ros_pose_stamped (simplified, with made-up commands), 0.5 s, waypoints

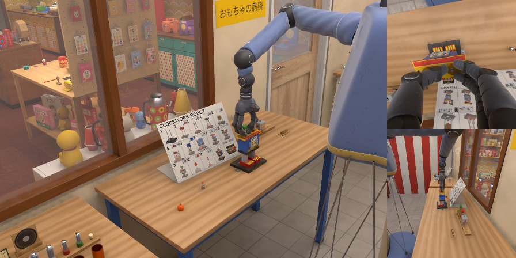R 589 -210 197, 0 0 -100, 50 86 0, 11, tips 0 -19 175, 15 13 177, -15 16 176. Base. Camera 20 1373 1000, 43 -80 -42, -89 -46 -5
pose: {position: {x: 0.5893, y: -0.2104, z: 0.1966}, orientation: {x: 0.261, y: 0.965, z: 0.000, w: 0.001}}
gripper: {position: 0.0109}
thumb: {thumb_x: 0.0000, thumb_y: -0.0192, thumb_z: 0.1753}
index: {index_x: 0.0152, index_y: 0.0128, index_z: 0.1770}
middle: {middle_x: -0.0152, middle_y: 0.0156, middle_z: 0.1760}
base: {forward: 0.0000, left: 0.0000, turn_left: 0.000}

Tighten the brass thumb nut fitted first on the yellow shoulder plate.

pose: {position: {x: 0.5895, y: -0.2097, z: 0.1962}, orientation: {x: 0.320, y: 0.947, z: -0.002, w: 0.004}}
gripper: {position: 0.0000}
thumb: {thumb_x: 0.0000, thumb_y: 0.0064, thumb_z: 0.1622}
index: {index_x: 0.0152, index_y: -0.0072, index_z: 0.1680}
middle: {middle_x: -0.0152, middle_y: -0.0034, middle_z: 0.1680}
